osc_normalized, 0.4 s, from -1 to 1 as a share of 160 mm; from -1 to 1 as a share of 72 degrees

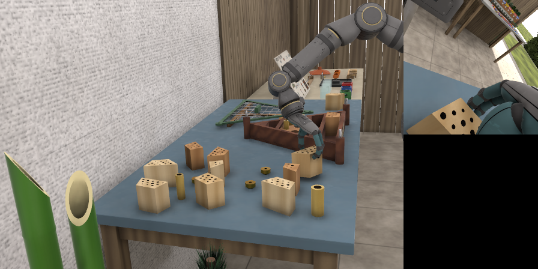R 430 200 75, 0 0 -100, -80 60 0, 38, tips 13 14 104, 20 64 105, 5 64 105. Base. Camera 291 1367 491, 35 -89 -28, -93 -35 -8

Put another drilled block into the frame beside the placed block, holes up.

[0.020, -0.349, 0.432, 0.004, 0.004, -0.317, 0.43, -0.004, 0.006, 0.001, 0.000, 0.000, 0.000, 0.000, 0.000, 0.000, 0.000, 0.000, 0.000]
